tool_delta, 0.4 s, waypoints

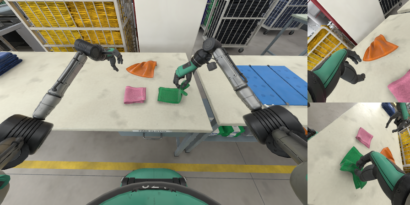R 156 394 421, 13 99 -2, -99 13 7, 1, tips 19 43 122, 24 59 125, 7 58 124, -10 43 56, -22 42 51. L -208 343 541, 5 97 25, -17 25 -95, 42, tips 15 -18 124, 24 -75 125, 6 -75 125, -10 -40 66, -22 -39 59. Base. Head 0 45. Camera 1282, 0 79 61, 100 0 0

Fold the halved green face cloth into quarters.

R499533500505500500499t500524488i497485494m498486493r499500500l501500500 L500500500500500500501t500500499i500500500m500499500r500500500l501499499 B500500500
